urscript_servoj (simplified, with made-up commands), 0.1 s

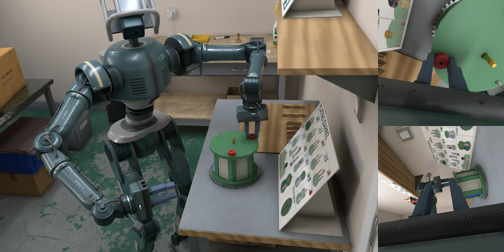R joints 65 54 -86 64 3 66 -22, 565 -239 186, 27 96 -1, -1 -1 -100, 30. L joints 91 43 -93 96 -89 87 -164, 486 195 155, 0 0 -100, -61 -79 0, 25. Torso joints 451. Base. Camera 1310 -680 905, -71 50 -50, 62 78 -8
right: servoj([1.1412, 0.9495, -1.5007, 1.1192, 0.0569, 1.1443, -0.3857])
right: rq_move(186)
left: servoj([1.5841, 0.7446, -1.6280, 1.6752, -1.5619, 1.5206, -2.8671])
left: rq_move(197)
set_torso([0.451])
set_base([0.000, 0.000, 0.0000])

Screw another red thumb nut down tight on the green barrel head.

left: servoj([1.5833, 0.7461, -1.6269, 1.6744, -1.5633, 1.5189, -2.8717])
left: rq_move(255)
set_base([0.000, 0.000, -0.0001])
